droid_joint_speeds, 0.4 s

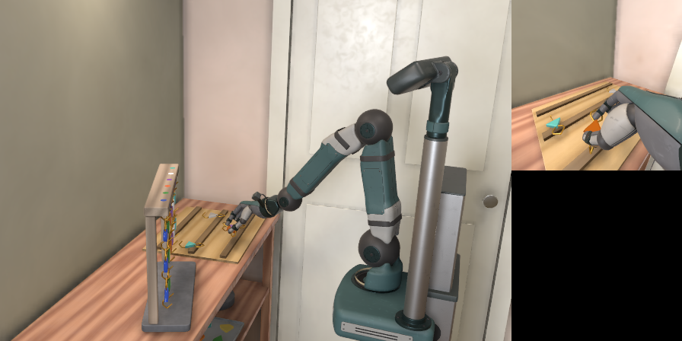R joints 13 2 141 -21 54, 544 -76 82, 60 36 -72, 59 -80 9, 15, tips 15 26 124, 15 68 125, 6 44 68. Torso joints 468. Base. Camera -97 1491 798, 32 -90 -30, -94 -34 3

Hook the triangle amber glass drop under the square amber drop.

[-0.56, 0.37, 0.09, -1.24, -0.47, 0.99, 0.000, 0.000, 0.000, 0.000, 0.000, 0.000, 0.000, 0.000, 0.000, 0.000, 0.000, 0.000, 0.000]
